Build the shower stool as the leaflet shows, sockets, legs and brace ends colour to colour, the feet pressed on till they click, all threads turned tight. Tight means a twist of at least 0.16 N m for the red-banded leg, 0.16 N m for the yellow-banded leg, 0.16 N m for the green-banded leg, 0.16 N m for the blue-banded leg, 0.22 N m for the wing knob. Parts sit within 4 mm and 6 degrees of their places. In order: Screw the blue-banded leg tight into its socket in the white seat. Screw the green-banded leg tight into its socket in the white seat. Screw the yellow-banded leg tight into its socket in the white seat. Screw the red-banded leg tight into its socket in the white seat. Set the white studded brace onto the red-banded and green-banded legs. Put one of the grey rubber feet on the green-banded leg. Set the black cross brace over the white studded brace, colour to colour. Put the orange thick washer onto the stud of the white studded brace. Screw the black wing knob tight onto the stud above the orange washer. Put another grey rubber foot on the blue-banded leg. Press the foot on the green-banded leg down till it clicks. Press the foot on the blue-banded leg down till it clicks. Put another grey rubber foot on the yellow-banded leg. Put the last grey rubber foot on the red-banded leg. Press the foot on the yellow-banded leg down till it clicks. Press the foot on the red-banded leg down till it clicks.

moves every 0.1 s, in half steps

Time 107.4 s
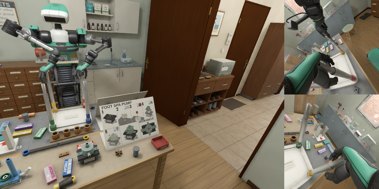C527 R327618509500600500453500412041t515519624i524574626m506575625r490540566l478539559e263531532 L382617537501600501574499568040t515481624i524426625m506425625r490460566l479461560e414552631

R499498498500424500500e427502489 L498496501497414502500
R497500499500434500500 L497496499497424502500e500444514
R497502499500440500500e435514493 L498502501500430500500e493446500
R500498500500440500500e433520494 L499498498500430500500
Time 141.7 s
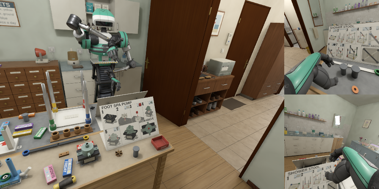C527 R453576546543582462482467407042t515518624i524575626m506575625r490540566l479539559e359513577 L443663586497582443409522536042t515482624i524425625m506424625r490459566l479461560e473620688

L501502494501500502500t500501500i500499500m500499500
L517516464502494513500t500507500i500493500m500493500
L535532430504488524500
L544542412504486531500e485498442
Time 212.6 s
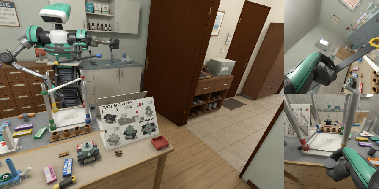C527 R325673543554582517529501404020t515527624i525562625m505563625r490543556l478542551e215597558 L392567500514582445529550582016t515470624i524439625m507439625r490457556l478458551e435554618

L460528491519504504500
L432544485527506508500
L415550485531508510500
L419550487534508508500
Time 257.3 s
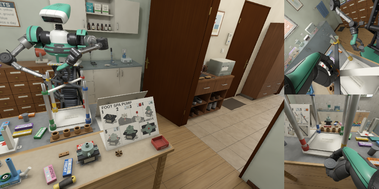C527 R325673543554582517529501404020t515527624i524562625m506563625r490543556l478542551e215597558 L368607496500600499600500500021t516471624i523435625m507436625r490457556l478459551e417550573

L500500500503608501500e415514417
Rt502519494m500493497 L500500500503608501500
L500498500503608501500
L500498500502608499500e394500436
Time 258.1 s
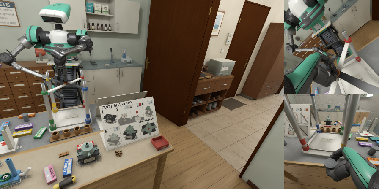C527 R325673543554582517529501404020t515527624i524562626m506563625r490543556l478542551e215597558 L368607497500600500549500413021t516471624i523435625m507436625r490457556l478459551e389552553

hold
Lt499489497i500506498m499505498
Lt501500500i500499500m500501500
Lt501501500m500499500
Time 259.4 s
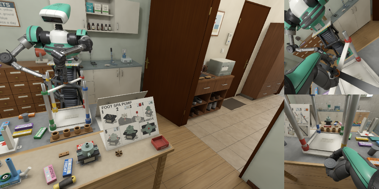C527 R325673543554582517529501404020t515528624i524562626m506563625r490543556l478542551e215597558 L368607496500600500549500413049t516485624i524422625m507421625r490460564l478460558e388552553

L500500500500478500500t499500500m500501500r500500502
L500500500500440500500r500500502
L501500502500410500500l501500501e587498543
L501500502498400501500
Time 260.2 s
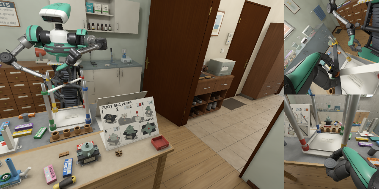C527 R325674543554582517529501404020t515528624i524562626m506563625r490543556l478542551e215597558 L368607496500600500599500512048t515485624i524422625m507422625r490460566l479461559e415550571

L499500498498396501500
L502496499498396501500e539466558
L502498499498402501500e523446545
L500498500498414501500
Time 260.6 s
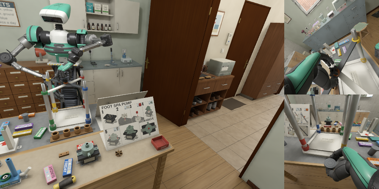C527 R325673543554582517529501404020t515528624i524562626m506563625r490543556l478542551e215597558 L368607496500600500568500574048t515485624i524422625m507422625r490460566l479461559e424543583

L498500501498422501500
Rt503518495i498489496 L498500501500422500500e499478506
L500498500500422500500e501510497
L502498499500418500500
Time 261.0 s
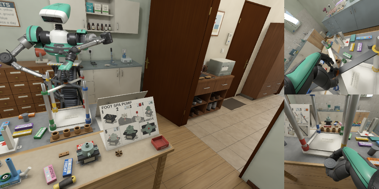C527 R325673542554582517529501404020t516527624i524562625m506563625r490543556l478542551e215597558 L368607496500600500520500598048t515485624i524422625m507422625r490460566l479461559e424538585

L503500498500408500500
Rt501515496i498492497m500495498 L501498497500400500500
Rt501512497i498493498m500496499 L499500498500396500500
L500500500499396498500
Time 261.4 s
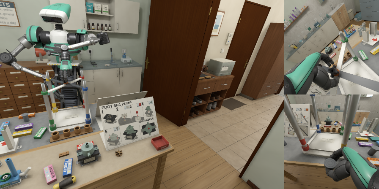C527 R325673543554582517529501404021t516527624i524562625m506563625r490543556l478542551e215597558 L368607496499600500452500588048t515485624i524422625m507422625r490460566l479461559e418539577

L503500501501396497500
Rm500495498 L501500502502396499500e429492434
L501500502503394501500
L499498503502394499500e426506444
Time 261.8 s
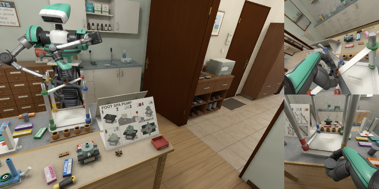C527 R325673543554582517529501404021t516527624i524563626m506563625r490543556l478542551e215597558 L369607496499600499405499533048t515485624i524422625m507422625r490460566l479461559e405538564

L499500503503396501500e428510450
L499500503502398499500e425498457
L501502504503398501500e425488464
L499500503502410499500e434488474
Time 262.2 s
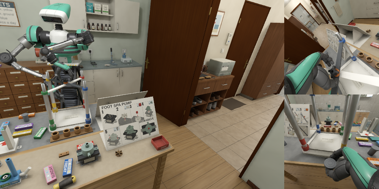C527 R325673542554582517529501404021t516527624i524563626m506563625r490543556l478542551e215597558 L369607497500600500408500462048t515485624i524422625m507422625r490460566l479461559e391538555

L498496501500446500500
L498496501500480500500
hold
Rt500513497
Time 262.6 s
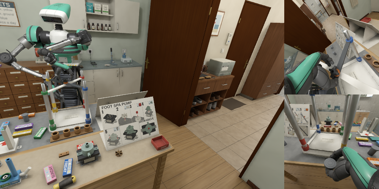C527 R325673543554582517529501404021t516527624i524563626m506563625r490543556l478542551e215597558 L369607497500600500415500447048t515485624i524422625m507422625r490460566l479461559e386538553

L500500500500504500500t500496500i500504500m500504500
L499500498500514500500t500495500i500505500m500505500
L499498498500518500500i500505500m500505500
L499498498500512500500t500496500i500505500m500505500
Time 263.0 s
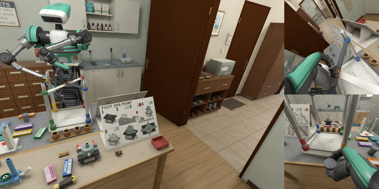C527 R325673542554582517529501404022t515526624i524562626m506563625r490543556l478542551e215597558 L368607496500600500411500454039t515481624i524426625m507426625r490460566l479461559e387537554

Li500505500m500505500
L500500500500502500500t500497500i500505500m500505500
Lt500497500i500505500m500505500
Lt500497500i500502500m500505500
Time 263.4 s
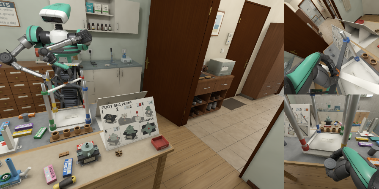C527 R325673543554582517529501404022t515526624i524563626m506563625r490543556l478542551e215597558 L368607496500600500410500456029t515477624i524432626m507433625r490460566l479461559e387537554

Lt500497500i500499500m500502500
Lt500496500m500499500
Lt500496500
L500500500t500496500
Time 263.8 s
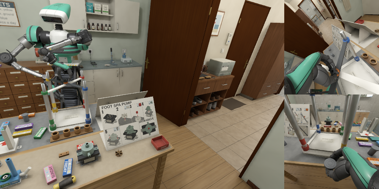C527 R325673543554582517529501404022t515526624i524563626m506563625r490543556l478542551e215597558 L368607496500600500410500456027t515473624i524431625m507432626r490460566l479461559e387537554

L500500500500512500500t500496500
L502500499500550500500t500495499i499504499m500504499
L502500499500588500500t501486496i499509498m499508497r500500497l500500498e541462528
L502500499500606500500t502478492i499514496m499512495
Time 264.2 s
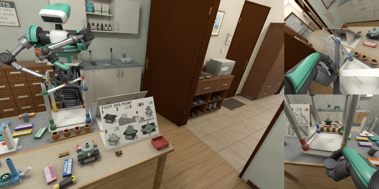C527 R325673542554582517529501404022t515526624i524563626m506563625r490543556l478542551e215597558 L368607496500600500400500496023t515470624i523431625m506435625r490460565l479461558e391533557

L500498500500610500500t503477492r500500497l501500497
L499498498500610500500i499515496m499510496r500500497e571480551
L499498498500608500500r500500497l501500498
L499498498500608500500r500500497l500500498e570492561
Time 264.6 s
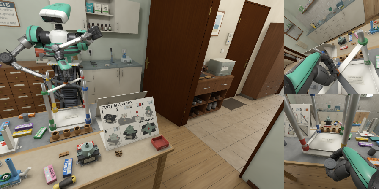C527 R325673542554582517529501404022t515526624i524563626m506563625r490543556l478542551e215597558 L368607496500600500426500567022t515470624i524432625m506436624r490460561l479461555e405529567

L499498498500608500500t502477491i498514496r500500497l500500498
L497498499498610501500
L499498498499606503500m500509497r500499497l500499498e564534563
L500498500500598500500
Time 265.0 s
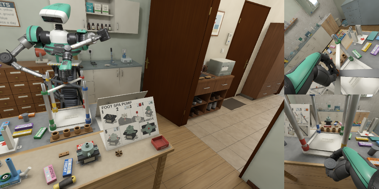C527 R325673543554582517529501404022t515526624i524563626m506563625r490543556l478542551e215597558 L368607496500600501493499600021t515470624i523432625m506436625r490459558l479460553e419532580

L500500500500590500500
L499498498498584501500r499499499l500499499
L499498498499580503500
L499498498501578502500
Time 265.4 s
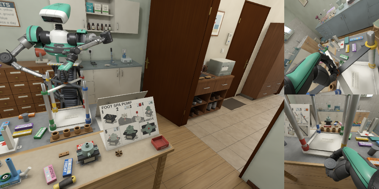C527 R325673543554582517529501404022t515526624i524563626m506563625r490543556l478542551e215597558 L367607496500600500544500590021t515470624i523432625m507436625r490458557l478459552e424537585

L499498498500580500500r500499499l500499499
L498500501500582500500
L498500501500586500500
L498500501500598500500
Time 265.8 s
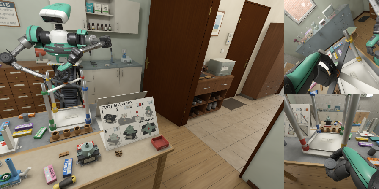C527 R325673543554582517529501404022t515526624i524563626m506563625r490543556l478542551e215597558 L368607496500600500590500545021t515470624i523432625m507436625r490458556l478458551e422545580

L498500501500606500500e451528434
L497500502500610500500
L497498502500612500500
L499500503502612499500e406508421
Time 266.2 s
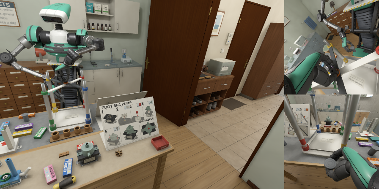C527 R325673543554582517529501404022t515526624i524563626m506563625r490543556l478542551e215597558 L367607496499600499595501469021t515470624i523432625m507436625r490458556l478458551e411551567

L499500503501612497500
L499498503501610497500
L499498503501598497500
L499498503502560496500
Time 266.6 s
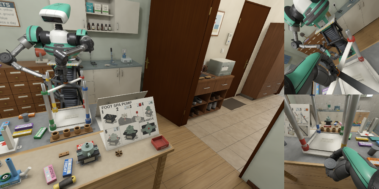C527 R325673542554582517529501404022t515526624i524563626m506563625r490543556l478542551e215597558 L368607496498600499557500418021t515470623i523432625m507436625r490458556l478458551e391552554

hold
L501498502
hold
Lt501485496i500509498m499506498
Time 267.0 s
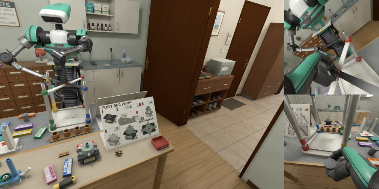C527 R325673543554582517529501404022t515526624i524563626m506563625r490543556l478542551e215597558 L368607496500600500549500413021t515470624i523432625m507436625r490458556l478458551e388552553

Lt500496499i500502499m500502499
Lt500501500i500499500m500499500
Lt500501500i500499500m500498500
Lt500501500i500498500m500498500
Lt500502500i500498500m500498500
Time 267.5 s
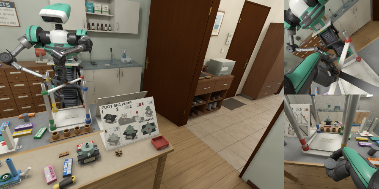C527 R325673542554582517529501404022t515526624i524563626m506563625r490543556l478542551e215597558 L368607496500600500549500413026t515473624i523429625m507434625r490458556l478458551e388552553

Lt500508500i500493500m500493500r500501502l500501501
Lt500513500i500490500m500489500r500503503l501503503
Lt500510500i500494500r500501506l500501503
Lt500505500i500499500r500501504l500500504
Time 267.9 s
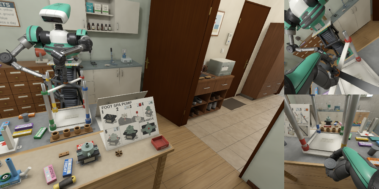C527 R325673543554582517529501404022t515526624i524563626m506563625r490543556l478542551e215597558 L368607496500600500549500413047t515484624i523420625m507423625r490460559l478460553e388552553

Lr500500503l501501505
Lr500500502l500500503
L500500500500488500500r500500502l500500502
L500500500500452500500r500500502l500500502e543496517
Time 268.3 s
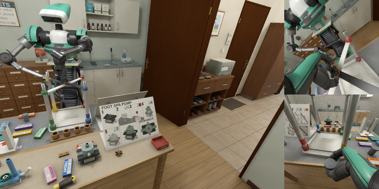C527 R325673542554582517529501404022t515526624i524563626m506563625r490543556l478542551e215597558 L367607496500600500551500414048t515485624i523422625m507422625r490460563l478460558e389552553

L502502499498418501500r500500502l501500501
L503500501498400501500r500500502l501500501e599494554
L503498501498396501500l501501501
L500496500498396501500
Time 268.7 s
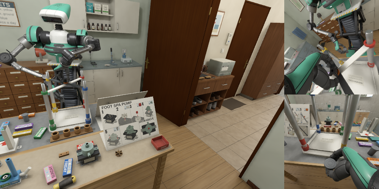C527 R325673542554582517529501404022t515526624i524563626m506563625r490543556l478542551e215597558 L368607496501600500592499462048t515485624i523422625m507422625r490460566l479460559e406551563

L499498498499396503500e582490575
Rt499513496 L499498498499396503500
L500498500499396503500e557474570
L500498500498400501500
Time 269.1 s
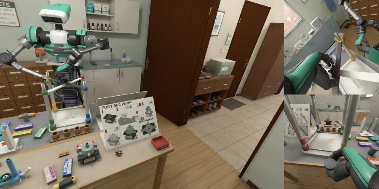C527 R325673542554582517529501404022t514526624i524562625m506563625r490543556l478542551e215597558 L368608496500600501594499533048t515485624i523422625m507422625r490460566l479461560e420548577

L500496500498406501500
Rt502513497 L500502500498414501500e515458533
L500498500498420501500
Rt503514497m500494498 L500498500500422500500
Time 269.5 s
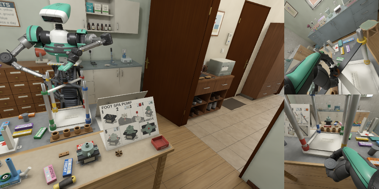C527 R325674543554582517529501404022t514526624i524562625m506563625r490543556l478542551e215597558 L368608496500600500557500582048t515485624i523422625m507422625r490460566l479461560e424539584

L500498500500422500500e497492499
L501498497500420500500e497512492
L502500499500412500500
L502498499500404500500
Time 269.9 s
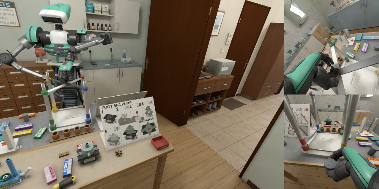C527 R325673543554582517529501404022t515526624i524562626m506563625r490543556l478542551e215598558 L368608496499600500512500599048t515485624i523422625m507422625r490460566l479461560e423539583

L502498499500398500500
L501498497500396500500e446488435
L500500500501396497500
L498498501502396499500
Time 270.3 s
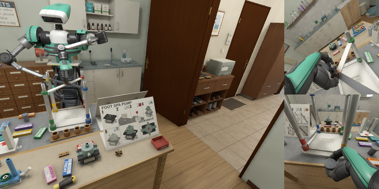C527 R325673543554582517529501404021t515526624i524562626m506563625r490543556l478542551e215597558 L368607495499600500444500583048t515485624i523422625m507422625r490460566l479461560e414537571

L499502503502396499500e429498437
L502502503502396499500
L501498502502396499500e425508447
L498500504503396501500e431516455
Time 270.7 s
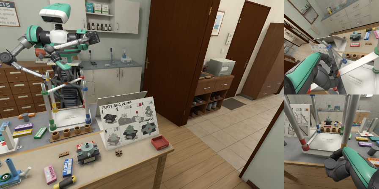C527 R325673542554582517529501404021t515526624i524562626m506563625r490543556l478542551e215597558 L369607496500600499403500525048t515485624i523422625m507422625r490460566l479461560e400538560

L498500504503396501500e428504462
L499502503503398501500e429492470
L501498502502426499500
L498496501500466500500
